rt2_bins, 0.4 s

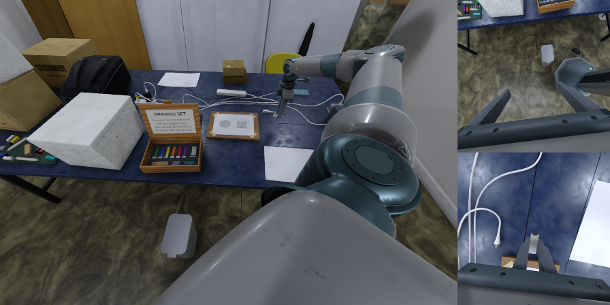R 441 -783 847, 0 0 -100, -69 72 0, 20. L 373 414 1114, 21 -21 -95, -71 -70 0, 128. Base. Head -45 52. Camera 107 -54 1450, 44 -44 -79, -70 -71 0

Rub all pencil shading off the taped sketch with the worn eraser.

0 163 165 138 128 128 245 228 128 128 128 128 128 128 0 128 128 128 128 128
